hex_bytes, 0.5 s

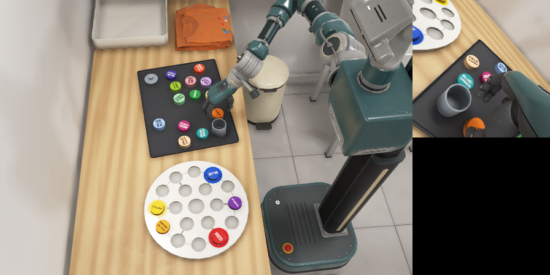R 39 1154 848, 0 100 0, -95 0 -32, 50, tips 15 14 124, 24 79 125, 7 79 125, -10 40 66, -21 40 59. Base. Camera 1232, -1 84 54, 100 1 0

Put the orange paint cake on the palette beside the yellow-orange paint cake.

69D7C38F68008088707B1800800800800800800800800800800800800800800800800800800
